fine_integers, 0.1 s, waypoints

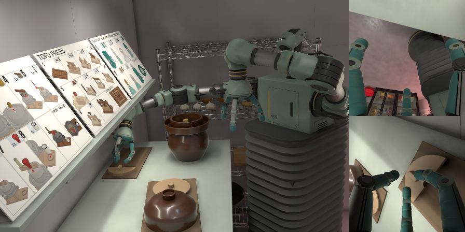R 700 -413 892, 52 47 -72, -54 -47 -70, 33, tips 0 -25 147, 22 12 146, -21 12 147. L 445 84 1121, 0 0 -100, 0 -100 0, 142, tips 0 82 147, 71 -41 147, -71 -41 147. Base. Camera 1284 931 1524, -53 -79 -30, -81 57 -8
69976,-41265,89167,-21899,9954,-3905,3319,0,-2468,14650,2153,1184,14636,-2133,1213,14690,44524,8439,112093,-31402,-19,33,14210,0,8201,14656,7110,-4105,14652,-7109,-4104,14653,0,0,0

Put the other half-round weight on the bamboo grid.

70108,-41263,89102,-22082,9941,-3965,3365,0,-2499,14657,2153,1193,14631,-2160,1221,14699,44420,8362,112157,-31411,-13,14,14210,0,8202,14656,7110,-4105,14652,-7109,-4104,14653,8,-41,14
